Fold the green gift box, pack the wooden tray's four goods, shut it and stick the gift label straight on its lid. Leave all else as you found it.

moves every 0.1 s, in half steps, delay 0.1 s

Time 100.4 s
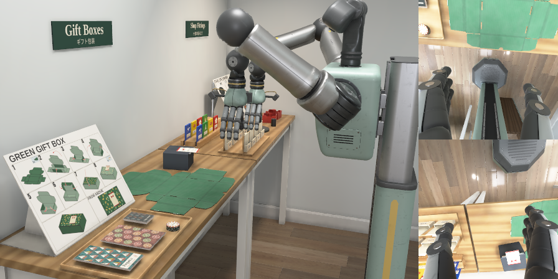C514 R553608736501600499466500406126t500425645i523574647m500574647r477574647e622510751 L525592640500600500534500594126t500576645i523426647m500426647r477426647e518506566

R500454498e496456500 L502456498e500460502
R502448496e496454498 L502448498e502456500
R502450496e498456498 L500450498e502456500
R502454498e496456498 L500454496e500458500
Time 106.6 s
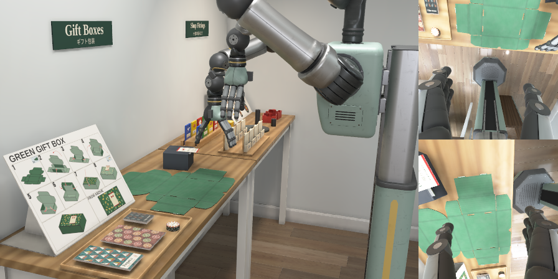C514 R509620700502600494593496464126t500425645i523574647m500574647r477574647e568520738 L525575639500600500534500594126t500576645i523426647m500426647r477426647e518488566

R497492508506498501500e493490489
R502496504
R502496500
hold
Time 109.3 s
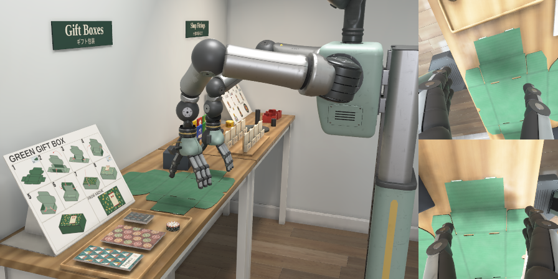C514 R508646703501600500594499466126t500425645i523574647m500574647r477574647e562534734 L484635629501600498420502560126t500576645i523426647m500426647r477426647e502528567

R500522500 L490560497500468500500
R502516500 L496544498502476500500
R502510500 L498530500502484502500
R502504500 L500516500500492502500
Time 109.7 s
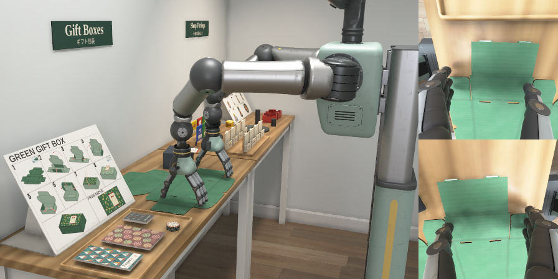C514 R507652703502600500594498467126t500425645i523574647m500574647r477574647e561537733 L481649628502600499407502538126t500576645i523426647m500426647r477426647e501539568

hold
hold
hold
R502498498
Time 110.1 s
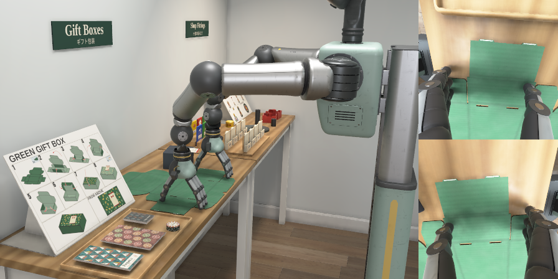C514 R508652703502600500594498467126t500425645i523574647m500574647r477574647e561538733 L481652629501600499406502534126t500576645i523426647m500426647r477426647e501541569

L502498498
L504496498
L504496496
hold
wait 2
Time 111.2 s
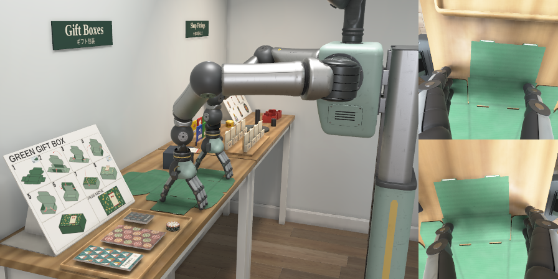C514 R508653703502600500594498467126t500425645i523574647m500574647r477574647e561538733 L481652628501600499406502534126t500576645i523426647m500426647r477426647e501541568

R502504500 L504504498
R502504498
R502504498
R506504499 L506504497
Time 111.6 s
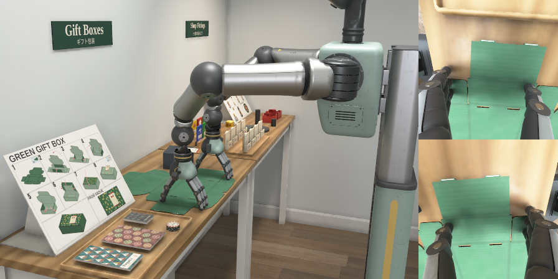C514 R508654703501600500594499466126t500424645i523574647m500574647r477574647e560539733 L481652628501600499406501534126t500577645i523426647m500426647r477426647e501541568

R514504495 L514504495
R529504489500500500500 L529504491t500498501
R546502484 L544504484
R554504481 L554502481t500496502
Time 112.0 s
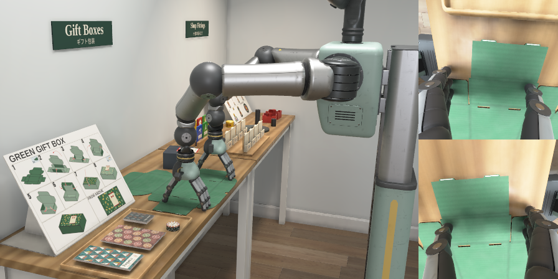C514 R511654702501600500594499466126t500423645i523574647m500573647r477574647e561539734 L484652627501600499406501534126t500578644i523426647m500426647r477426647e501541567

R556504479 L558502479
R558504479m500501500r500501500 L556504479t500495502
R556504481t500502501 L554504481
R556502479 L556504481t500495502
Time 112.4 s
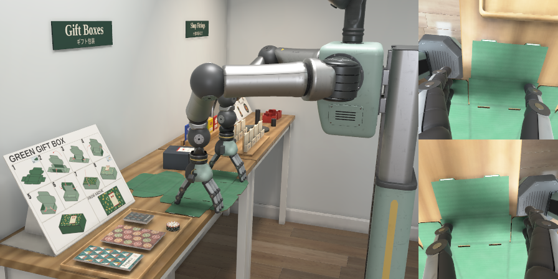C514 R522654697501600500594499466126t500423644i523574647m500574647r477574647e566539739 L495652623500600499406501534126t500577644i523426647m500426647r477426647e501541561

R556502479 L556504479
R550502482 L550502480t500494502
R539502485 L542502484
R527502490t500504502r500499500 L527504490t500494503
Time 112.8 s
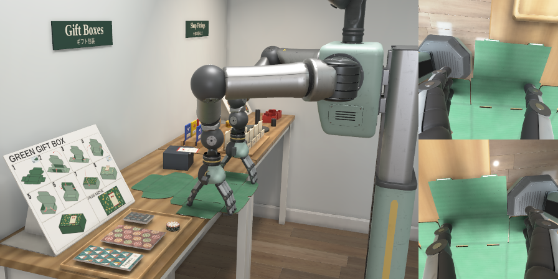C514 R532654694500600500594500466126t500422644i523574647m500575647r477575647e569540742 L505652619500600500406500534126t500577644i523426647m500426647r477426647e502542556

hold
Rt500505502 L506504497t500494503
Rt500506502
hold
R504502498t500506502 Lt500493502
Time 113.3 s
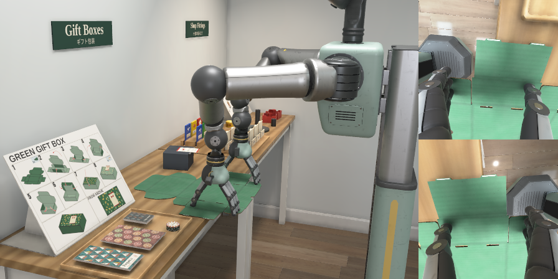C514 R534654693500600500594500466126t500423644i523574647m500575647r477574646e570540743 L507652619499600500406500534126t500577645i523426647m500426647r477426647e502542556

Rt500506503
R504496498t500507503 L500494500t500494501i500504500m500503500r500503500
R504482498 L491478505501500494500t500494501i500505500m500505500r500505500
R498456498496500500500t500506501i500497500m500496500r500496500 L484470501500500496500t500492500i500508500m500508500r500508500
R488424497492502501500t500505499i500493500m500492500r500493500 L481478488t500492500i500504500m500504500r500504500
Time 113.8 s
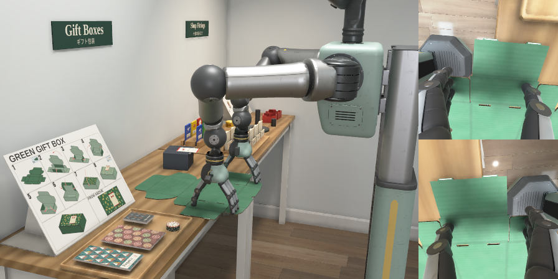C514 R535653693501600500594499466126t500427646i523574647m500575647r477574646e570539743 L507651619501600500406501534125t500572646i523430647m500429647r477429647e502541555

R476410494488502501500t500507499i500490500m500490500r500490500 L484490478t500491500i500506500m500505500r500505500
R461412486488500503500t500508499i500490500m500490500r500490500 L482496472t500492500m500504500r500504500
R447422483488498503500t500507502i500497501m500497501r500496501e497464492 L480498472t500493500i500507500m500507500r500507500
R436430480488500501500t500496500i500501500m500501500r500500499e487468485 L480500476t500494499i500508500m500509500r500509500
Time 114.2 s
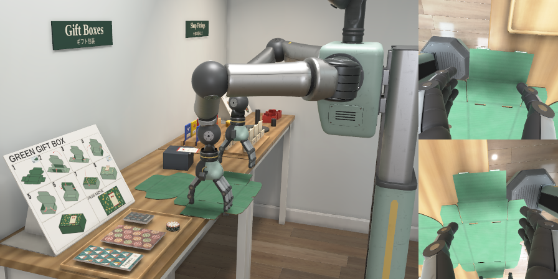C514 R529635691499600492594498466111t500435646i523563647m500564647r477563647e574531746 L502648615502600499406502534108t500562646i523437647m500436647r477436647e503539551

R426438477488500503500t500497499i500499499m500499499r500499499e478474476 L482502480t500495499i500510500m500510500r500510500
R422444477488500503500t500500498r500498499 L487504485t500495500i500504500m500504500r500504500
R420450475486500503500t500504499i500497499m500497499r500498500 L491504491t500495500i500504500m500504500r500504500
R420456475486500503500t500509501i500497501m500497501r500495501 L492508497t500501500i500500499m500500499r500500499
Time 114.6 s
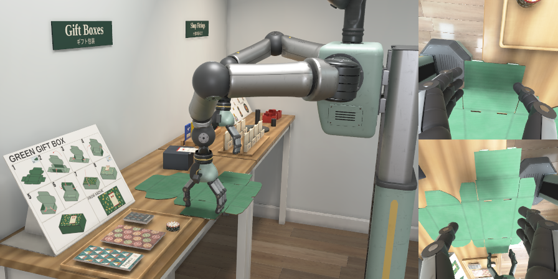C514 R513622687497598483594497466110t500434646i523561647m500562647r477561646e570524741 L498648611502600500406502534092t500556645i523446647m500446647r477446647e504539547

R416462474488500503500t500518502i500491502m500492502r500490502 L494512501t500498501i500504500m500504500r500504500
R414466474488500505500t500500499i500501500m500501500r500501500 L496516502t500503500i500501500m500501500r500501500
R412472472488500505500i500502499m500502499 L498514500501500506500t500498499i500502500m500502500r500503500
R410474472488500505500t500492498 L502508500505500512500t500496499i500503500m500502500
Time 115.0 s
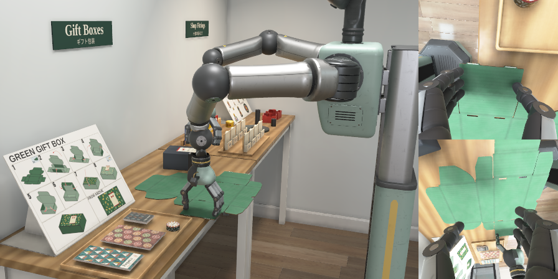C514 R494613681496596473594495467093t500446647i523556648m500557648r477555648e562523733 L496651611502600499406502534089t500555646i523448647m500448647r477448647e503541548

R412480470488500503500t500496499 L506502499506500519500t500486500i500507500m500507500r500507500
R410486470488502503500r500501500 L508502497510500525500t500485500i500509500m500509500r500509500
R406496469488502505500 L508502497511500531500t500488500
R406504469488502505500e449532379 L506502499511498533500t500495500i500505501m500505501r500505501e504508480
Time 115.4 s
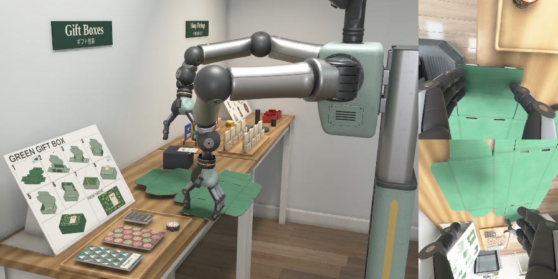C514 R474609674494593464594493467104t500438645i523560646m500560646r477561647e552525717 L497651611489599504407488534080t500548645i523450646m500450646r477450646e504541544

R418510473490502503500e459538376 L506504499511498533500t500499500i500502501m500502501r500502501
R434512478492500503500 L504504498513500533500t500502500i500500501m500501501r500500501
R459510486494500503500 L504504498510500525500t500504500
R482504496 L500506500505498514500t500506500i500499500m500500501r500499500
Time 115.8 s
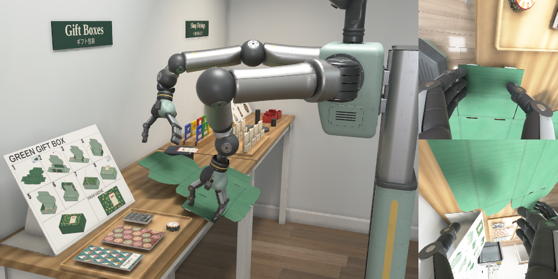C514 R456611668493590456594492468104t500438645i523560646m500560646r477561647e542534692 L498650610467594512412465533074t500543645i523452647m500451647r477452647e506542539

Lm500499500
Lt500506500
Lr500499500
Li500499500
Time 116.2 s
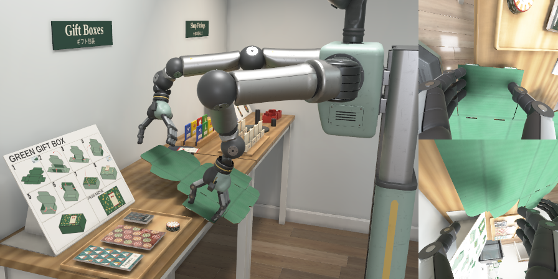C514 R454612667492589455594493468104t500438645i523560646m500560646r477561647e542537688 L498650610462592514414460531078t500547645i523451646m500451646r477451646e506543538

Lm500499500
R506500503 Lt500503500
hold
hold
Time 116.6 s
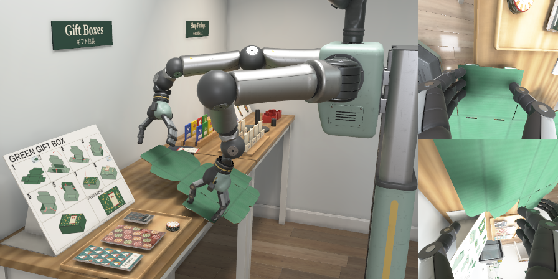C514 R454612667491589455594493467104t500438645i523560646m500560646r477561647e542536689 L498650610462592514414460531080t500549645i523451646m500451646r477451646e506543538

R504498502 Li500499500
hold
R502502502 Lr500499500
R500518504
R500536504
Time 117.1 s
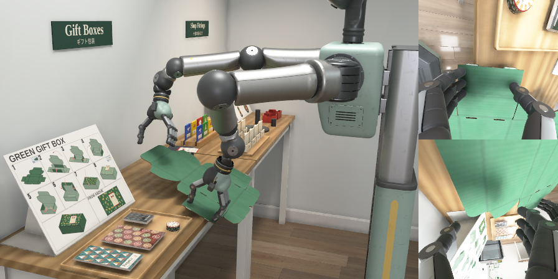C514 R454612668491589455594493467104t500438645i523560646m500560646r477561647e542537689 L498650610462592514414460531081t500549645i523451646m500451646r477451646e506543538

R498544504
R495544506500502502500
R502546504e502532502
R508546501e503524508
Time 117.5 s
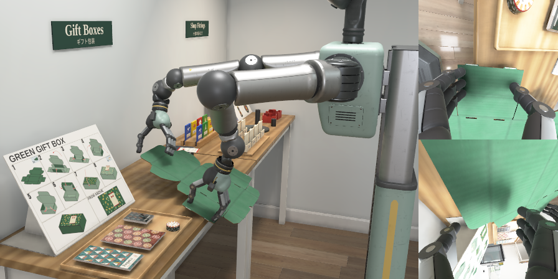C514 R452622668491589455594493467104t500438645i523560646m500560646r477561647e541544687 L498650610462592514414460531081t500549645i523451646m500450646r477451646e506543538

R514534499
R522510496
R525484492
R527466492e505464535
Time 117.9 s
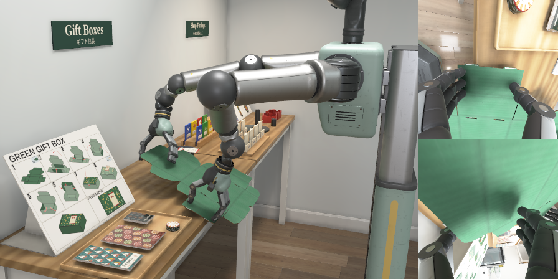C514 R455628668490589455594493467105t500438645i523560646m500561646r477561647e542545691 L498650610462592514414460531081t500549645i523451646m500450646r477451646e506543538

R537446489 L496508504498500496500
R548432484500500498500 L494510503497500490500
R558432479t500502501 L491512505493500483500
R564442476502498496500 L490514505492500477500
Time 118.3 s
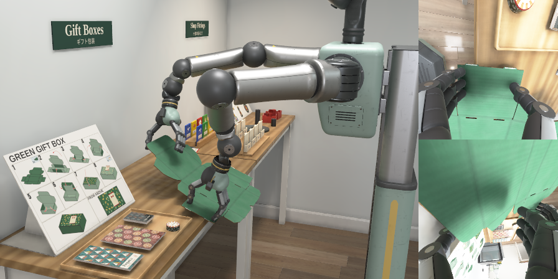C514 R463615665490589456594494466106t500436644i523560646m500561646r477561647e545533704 L498650610468594512412466532081t500549645i523451646m500450646r477451646e506543539

R573454472504498496500t500503501 L490516505490498473500
R577464469504498496500 L490518503489498469500
R581474469506498497500t500504501 L490518503489498467500e488498539
R585480468506498497500e523476532 L492516503489498467500
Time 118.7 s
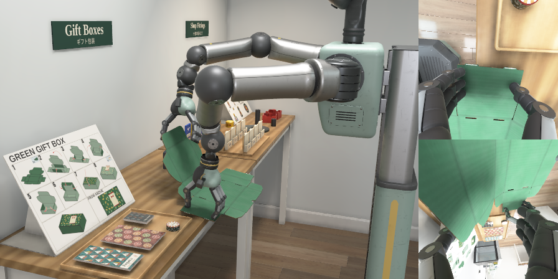C514 R478605659491591459594493466106t500436645i523560646m500561646r477561647e552525718 L497651611489599504407489534081t500549645i523451646m500450646r477450646e505541544

R594480464506498497500t500504501e525480534 L496514502490498475500
R602480461504500496500e523488532 L498510500495500486500
R610484458506500497500e522490528 L504512498497500492500t500504500
R612492456507498495500e513490513 Lt500505500i500499500
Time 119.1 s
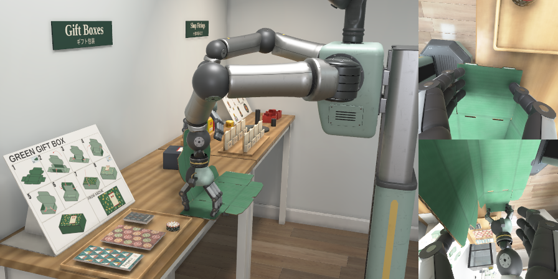C514 R499601651493593463594493466104t500438645i523560646m500561646r477561647e558521727 L496651611504600499406504534080t500548644i523450646m500450646r477450646e503540550

R592502464505498494500 Lt500506500
R548504482 L502512498t500506501
Lt500507501
hold
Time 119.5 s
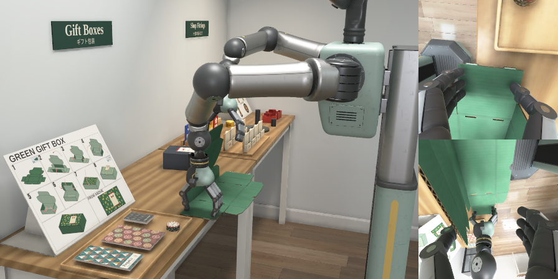C514 R514601645495594466594493466104t500439645i523560646m500561646r477561647e561520730 L496651611503600499406503534082t500549644i523450646m500450646r477450646e503540550

R500500500500500500500t500501500 L500500500500500500500t500508501
hold
Lt500506500
hold
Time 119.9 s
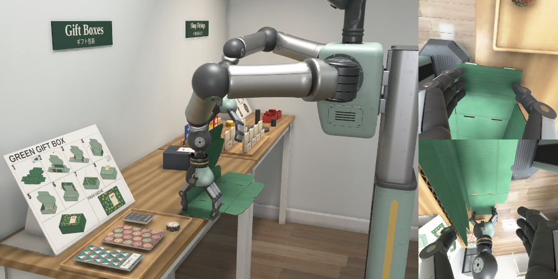C514 R514601646495594466594493466104t500439645i523560646m500561646r477561647e561520730 L495651612502600499406502534087t500555645i523449646m500450646r477450646e503540549

Lt500502500
hold
Rt500500499 Lt500499500
Rt500499500
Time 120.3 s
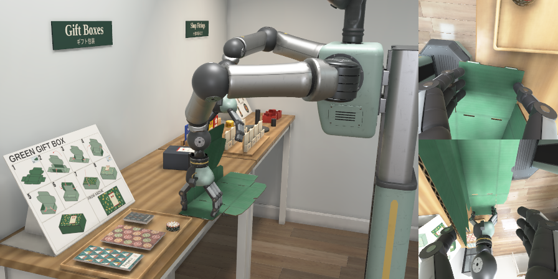C514 R514601646495594466594493466104t500439645i523560646m500561646r477561647e561520730 L496651612503600499406503534089t500556645i523449646m500450646r477450646e503540550

R527504490 L502504498498500496500t500498500
R560510477502500498500 L502510498497500492500t500497500
R585522469504498496500t500501500 L504512496t500497500
R594536464506498497500 L506514497497500494500t500497500
